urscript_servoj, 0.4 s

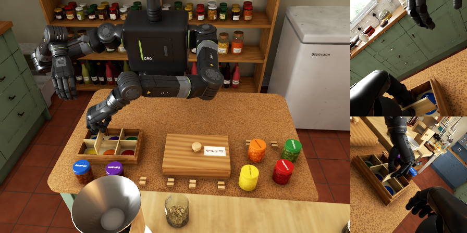R joints 56 66 -11 131 79 -90 27, 420 -271 997, 13 5 -99, 92 38 14, 60, tips 14 9 124, 21 84 125, 4 84 125, -13 85 122, -28 87 109. L joints 92 6 -68 71 87 -65 -16, 556 -133 938, 4 -12 -99, -24 96 -13, 0, tips 12 -40 123, 22 -52 125, 5 -54 125, -10 -43 56, -22 -41 51. Torso joints 189. Base. Camera 1209 225 1590, -75 -10 -66, -11 99 -3
servoj([0.9728, 1.1573, -0.1927, 2.2950, 1.3847, -1.5726, 0.4793]) # right
rq_move(96) # right
set_thumb([0.014, 0.009, 0.124]) # right
set_index([0.021, 0.084, 0.125]) # right
set_middle([0.004, 0.084, 0.125]) # right
set_ring([-0.013, 0.085, 0.122]) # right
set_little([-0.028, 0.087, 0.109]) # right
servoj([1.6084, 0.1101, -1.1790, 1.2391, 1.5204, -1.1336, -0.2711]) # left
rq_move(255) # left
set_thumb([0.012, -0.040, 0.123]) # left
set_index([0.022, -0.052, 0.125]) # left
set_middle([0.005, -0.054, 0.125]) # left
set_ring([-0.010, -0.043, 0.056]) # left
set_little([-0.022, -0.041, 0.051]) # left
set_torso([0.189])
set_base([0.000, 0.000, 0.0000])

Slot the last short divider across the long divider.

rq_move(95) # right
set_thumb([0.015, 0.009, 0.124]) # right
set_index([0.021, 0.085, 0.125]) # right
set_ring([-0.013, 0.084, 0.122]) # right
servoj([1.6026, 0.0992, -1.1606, 1.2048, 1.5603, -1.1546, -0.3421]) # left
set_thumb([0.022, -0.069, 0.109]) # left
set_index([0.020, -0.038, 0.119]) # left
set_middle([0.005, -0.038, 0.116]) # left
set_little([-0.021, -0.041, 0.052]) # left
